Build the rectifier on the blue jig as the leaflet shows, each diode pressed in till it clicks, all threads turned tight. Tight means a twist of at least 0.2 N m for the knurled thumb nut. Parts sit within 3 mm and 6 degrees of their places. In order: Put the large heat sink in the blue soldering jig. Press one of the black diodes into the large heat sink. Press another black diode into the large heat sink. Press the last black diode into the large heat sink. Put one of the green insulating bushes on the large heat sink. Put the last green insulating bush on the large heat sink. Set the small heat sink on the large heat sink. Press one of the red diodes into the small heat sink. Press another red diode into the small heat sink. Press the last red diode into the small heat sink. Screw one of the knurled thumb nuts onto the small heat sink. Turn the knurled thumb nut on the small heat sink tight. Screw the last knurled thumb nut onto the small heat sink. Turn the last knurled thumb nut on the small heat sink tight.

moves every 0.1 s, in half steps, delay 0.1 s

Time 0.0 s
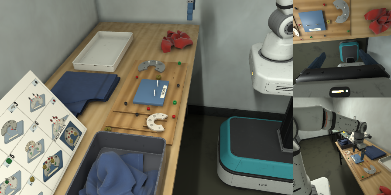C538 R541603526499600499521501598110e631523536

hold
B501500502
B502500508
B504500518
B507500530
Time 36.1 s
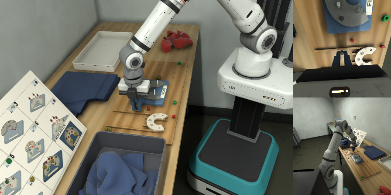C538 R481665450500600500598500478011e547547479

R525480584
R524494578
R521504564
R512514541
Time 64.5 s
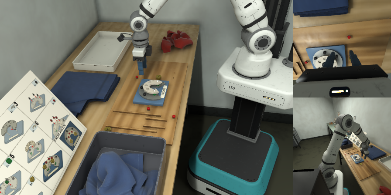C538 R485657506500600500522500598042e556537505

R464536544
R476534523
R487526509
R494514501
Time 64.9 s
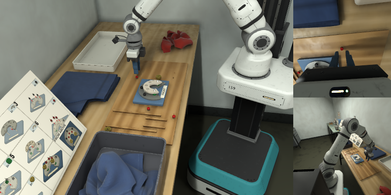C538 R479664514500600500522500598022e547542510

hold
hold
hold
R498516500
R496530498
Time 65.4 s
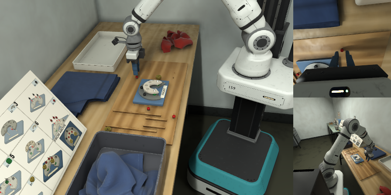C538 R478665514500600500522500598022e546544510

R498534498
R498522500
R500512500
R500504500
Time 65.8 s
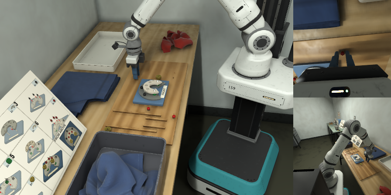C538 R478671514500600500522500598022e543546510

hold
R500498500500500500478
hold
hold
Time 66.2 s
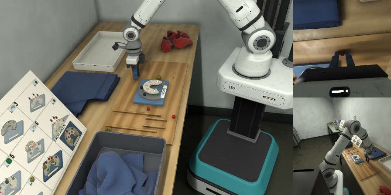C538 R478672514500600500522500598022e542547510

hold
hold
hold
hold
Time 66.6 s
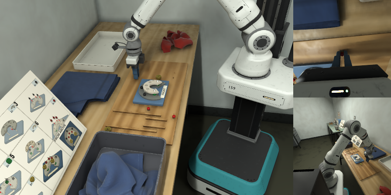C538 R477672514500600500522500598011e542547510

hold
R504474496
R507448485
R518440458
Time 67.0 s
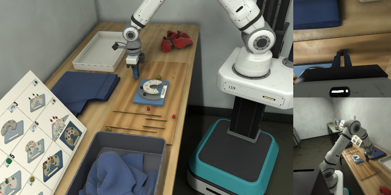C538 R478670514500600500522500598011e543546510

R529450431
R535460414
R537466410500500500500
R535478414
